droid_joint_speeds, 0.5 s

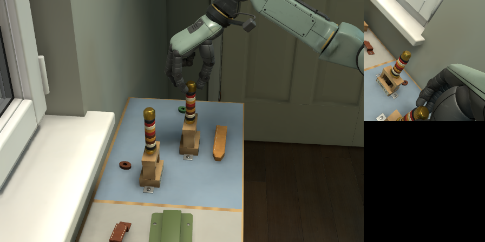R joints -4 -2 118 20 -84 -29, 510 118 186, 0 0 -100, 79 61 0, 20, tips 19 34 148, 31 74 150, 8 74 150, -13 48 80. Torso joints 772. Camera 33 1152 813, 37 -76 -54, -90 -43 0

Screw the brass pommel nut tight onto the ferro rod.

[-0.22, -0.09, 0.10, -0.51, 0.15, 0.77, 1.00, 0.006, 0.045, -0.016, -0.004, -0.026, -0.009, -0.003, -0.023, -0.011, 0.000, 0.000, -0.011, 0.000]
